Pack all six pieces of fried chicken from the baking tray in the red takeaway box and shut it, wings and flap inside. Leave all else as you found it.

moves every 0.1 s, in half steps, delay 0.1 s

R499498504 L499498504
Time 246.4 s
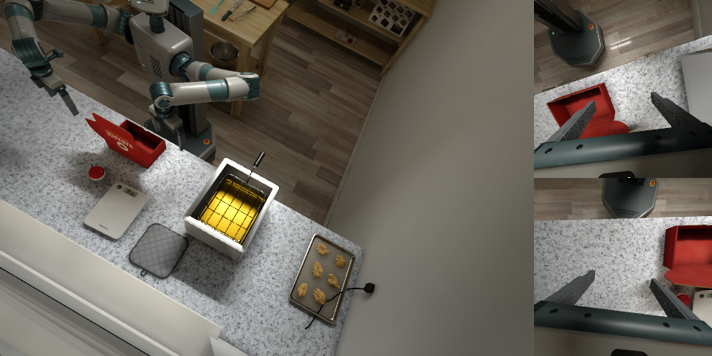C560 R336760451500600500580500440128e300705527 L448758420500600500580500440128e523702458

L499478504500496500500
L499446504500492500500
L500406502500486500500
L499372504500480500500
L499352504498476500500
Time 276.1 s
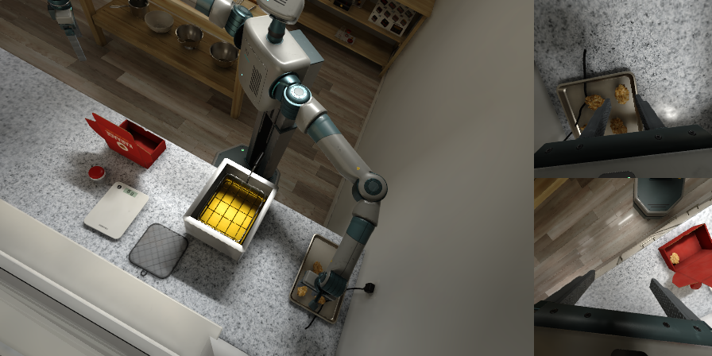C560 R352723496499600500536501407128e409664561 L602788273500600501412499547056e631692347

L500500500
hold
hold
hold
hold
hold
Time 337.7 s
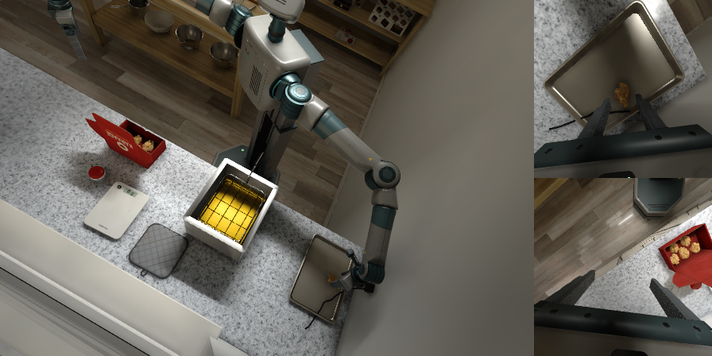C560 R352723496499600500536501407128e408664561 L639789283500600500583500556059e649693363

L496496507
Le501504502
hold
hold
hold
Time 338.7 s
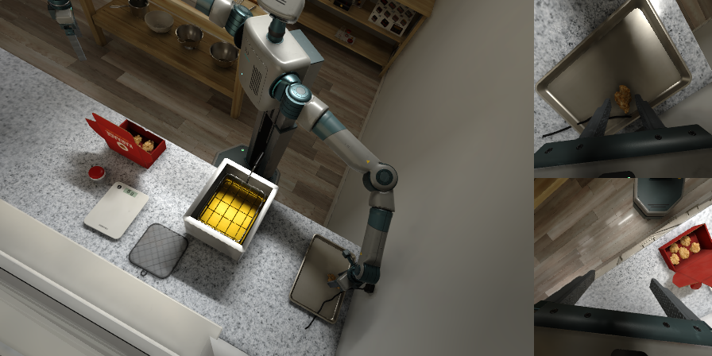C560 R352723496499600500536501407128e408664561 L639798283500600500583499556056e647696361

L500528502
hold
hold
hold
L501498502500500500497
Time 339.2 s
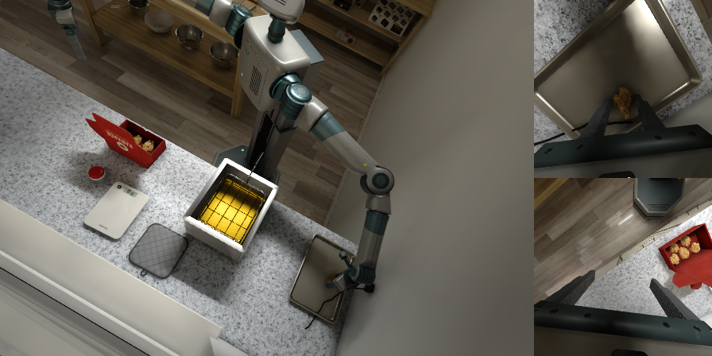C560 R352723497499600500536500407128e409664561 L639802283500600500583500556056e646698360

hold
L501498502
L501498504500500502497
hold
L501496502498500500497
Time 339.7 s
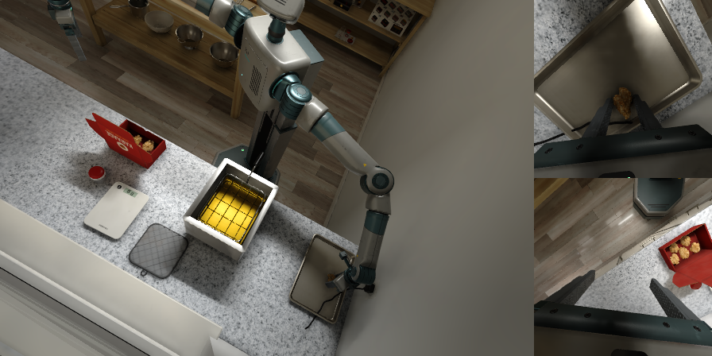C560 R352723496499600500536501407128e409664561 L639802283500600500583500556050e646698360

hold
L500496502500500500497
hold
L501498502500500500497
L501498502
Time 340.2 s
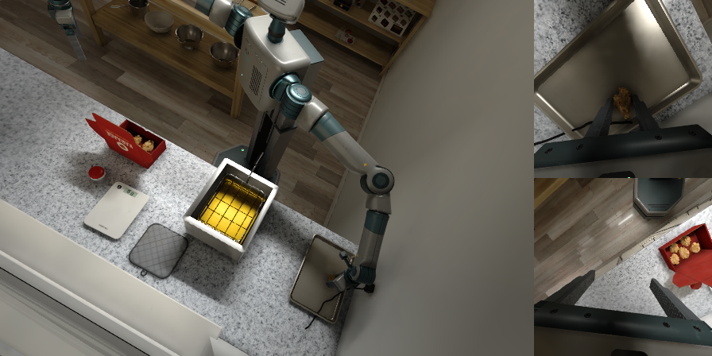C560 R352723496499600500536501407128e409664561 L639802283500600500583500556043e646698360

hold
hold
L501498504500500500497
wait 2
L499466504
L492432508
L465404522500504500500e531466533
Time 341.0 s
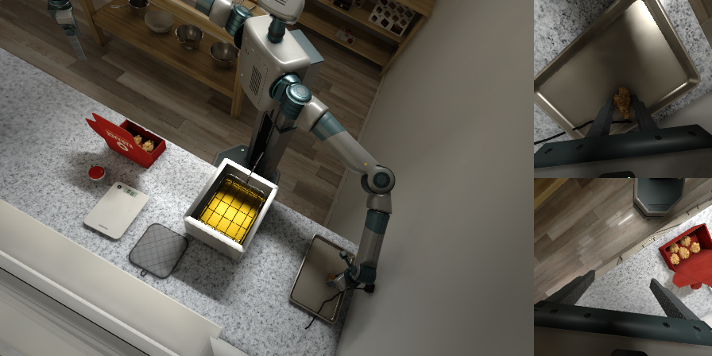C560 R353723496499600500536501407128e408664561 L638797283500600500583500556042e648696361

L436396541500508500500e537466540
L407396557500512500500e536466538
Re499504496 L392400565500514500500e527470532
Re499502496 L385404572500514500500e519474523
L380408573501514502500e509478513
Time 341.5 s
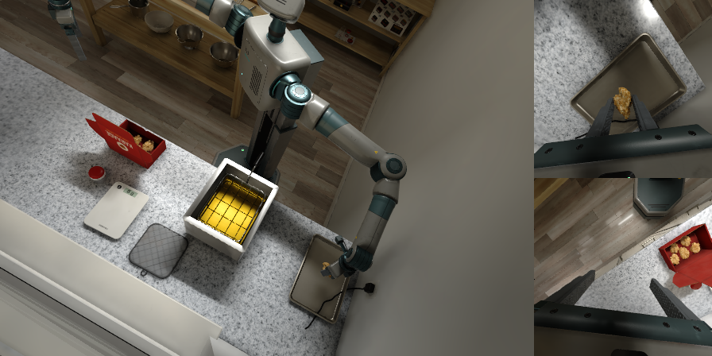C560 R352723497499600500536500407128e408664561 L619776294501600499587500549042e655689370

L379412576501514502500e503480505
L377416576501516502500e495486495
L376418580502516500500e487492484
Re501496496 L374422579502516500500e481496470
L372426581502516500500e469500461
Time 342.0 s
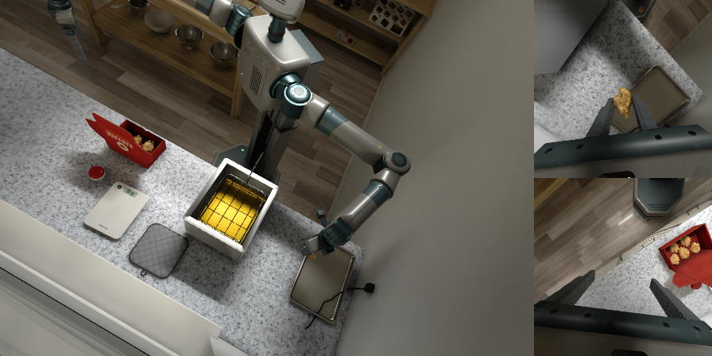C560 R353723497499600500536501407128e409664560 L592757310501600499592500539042e654686369

L370428580501516502500e455500449
L370432582503518503500e447504441
L367438584504518501500e433508429
L365444585502518500500
L364450587502518500500
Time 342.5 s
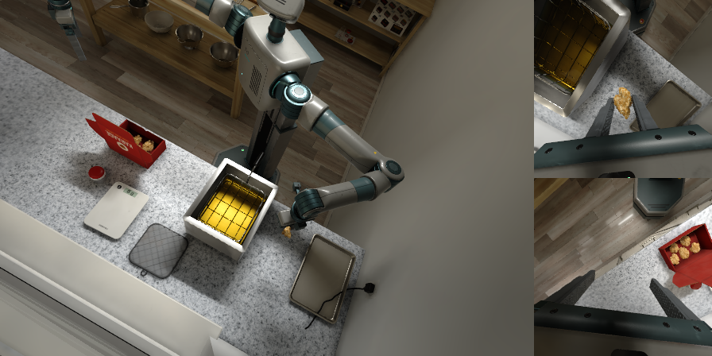C560 R352723496499600500536501407128e409663561 L564743327501600499596500527042e643686357

L364456589501518502500
L363462591501520502500
L363472593502520500500
L363480593502520500500
L363488593502520500500
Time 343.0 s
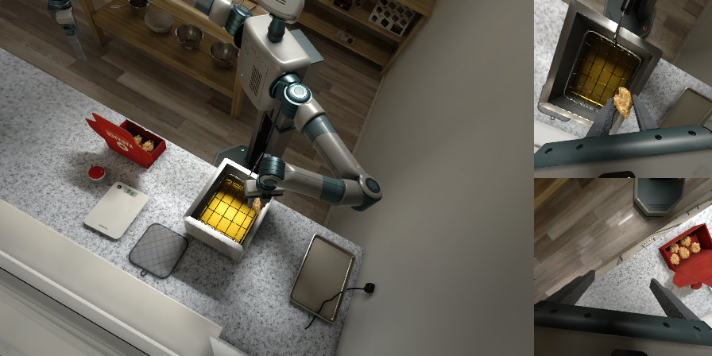C560 R352723497499600500536501407128e409663561 L533736346500600499599500513042e615688338

Re499502496 L365496593502520500500e325506441
L365504593502520500500e322504452
L367510594501520502500
L369518594501520502500
L369524594501518502500
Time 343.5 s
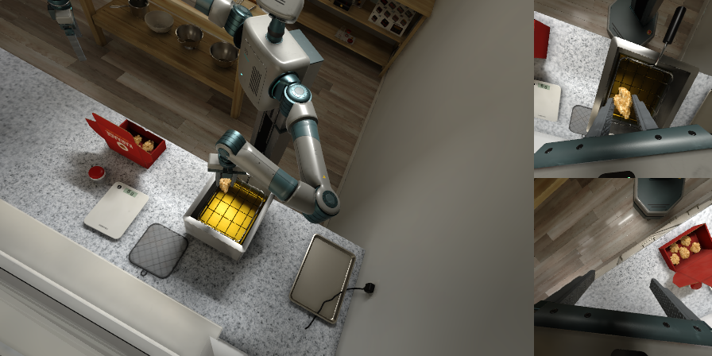C560 R352723497499600500536501407128e409663561 L503737366500600500600500497042e576689328

L369532594500518502500
L370536595500518502500e323520521
Re498500491 L371540593500518502500e332522535
L373542591501518502500e340524546
L373544591501518502500e350528553
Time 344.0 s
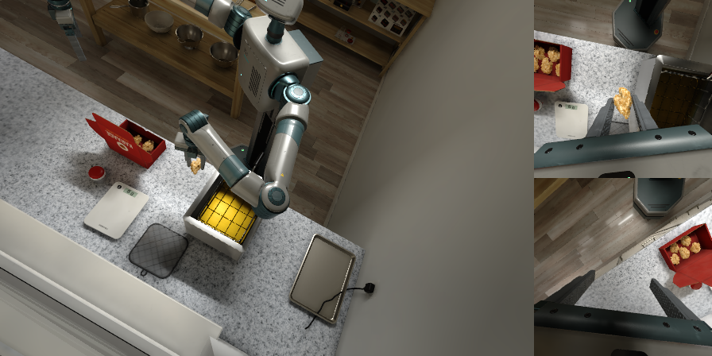C560 R352723497499600500536500407128e409663561 L474745386500600500599499484042e537693333

L375552592501518502500e359532561
L376552590500518502500
L376554590500516502500
L376556588500516502500
L378558589500516502500
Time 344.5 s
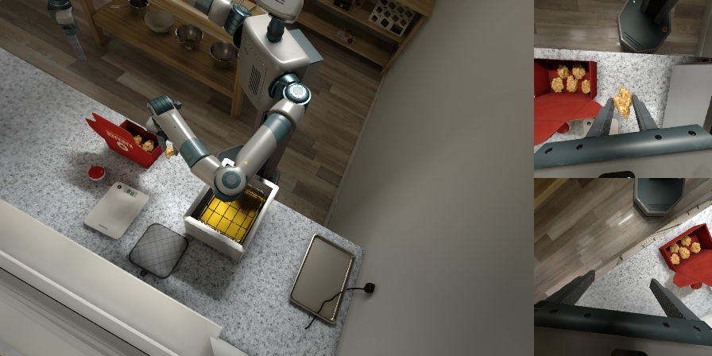C560 R352723497499600500536500407128e409663561 L446757407501600500596499471042e507700349

L379560587501516502500
L379560587501516504500
L379562585501516504500
L382562583499516504500
L394562574499514504500
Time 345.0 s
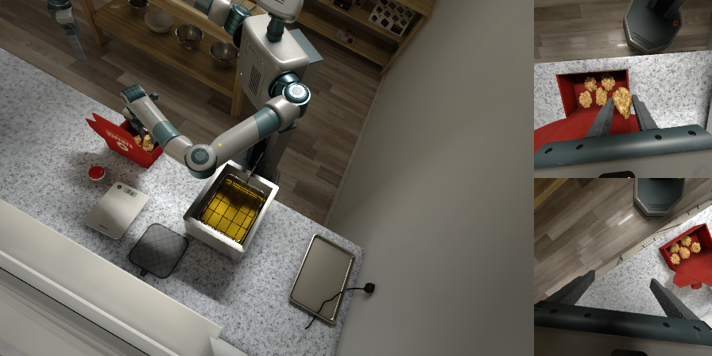C560 R352723497499600500536500407128e409663561 L419771426501600500591499460042e484707373

L410554562499512504500
L441538538
L471520517
hold
hold
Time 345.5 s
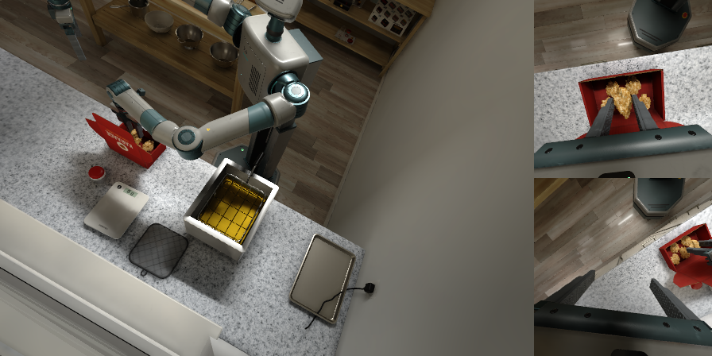C560 R352723497500600500536500407128e409663561 L406779436500600500589500455042e476709387

hold
hold
hold
L502498499
hold
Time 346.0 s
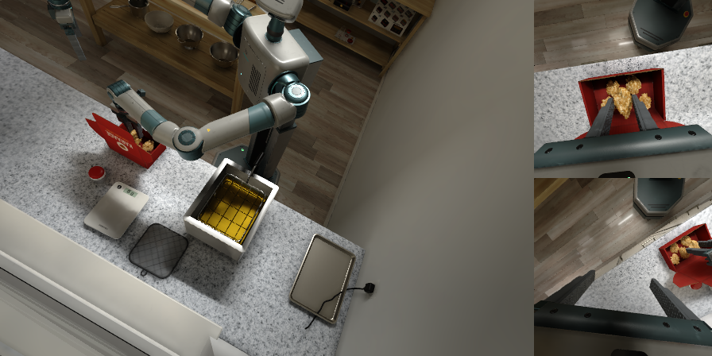C560 R352723497500600500536500407128e409663561 L406779435500600500589500455042e476710386

L505498497
L505498495
L505498495
hold
hold
L504504499
